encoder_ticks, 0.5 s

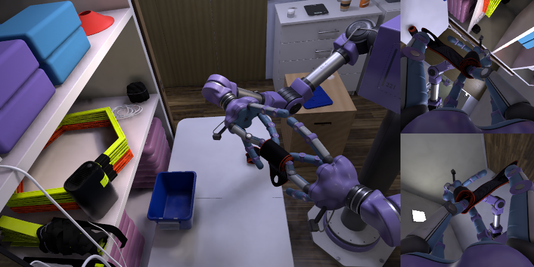R joints 54 10 74 133 -125 -107, 687 -85 547, 0 97 -22, -99 -3 -14, 3, tips 0 -9 182, 116 0 177, 1 13 182, -126 0 173. L joints 53 0 76 121 -122 -108, 687 -4 548, 0 -97 -23, 99 -3 14, 4, tips 0 11 181, 115 0 177, 0 -13 182, -116 0 177. Camera 1078 303 1140, -30 -66 -69, -83 54 -15
2659,2160,2894,3565,622,828,3,0,-9,182,116,0,177,1,13,182,-126,0,173,2655,2046,2916,3430,663,823,4,0,11,181,115,0,177,0,-13,182,-116,0,177

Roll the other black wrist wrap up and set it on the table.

2666,2158,2877,3572,651,1381,0,0,4,175,116,0,177,0,-5,172,-129,0,172,2661,2047,2900,3440,700,1370,0,0,0,175,116,0,177,0,5,172,-116,0,177
